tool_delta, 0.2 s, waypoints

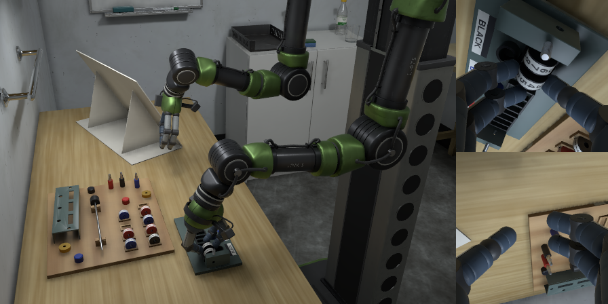R -178 600 1194, -17 95 -28, 36 -20 -91, 27, tips 0 -23 146, 12 21 146, -12 22 146. L -45 676 828, 1 96 29, -77 19 -60, 15, tips 0 17 145, 12 -19 147, -12 -11 144. Base. Camera 710, 0 47 88, 100 -1 0

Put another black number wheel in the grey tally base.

R500500500500500500501t500500500i500500500m500500500 L501500504500500500485t500496499i500508498m500500500 B500500500
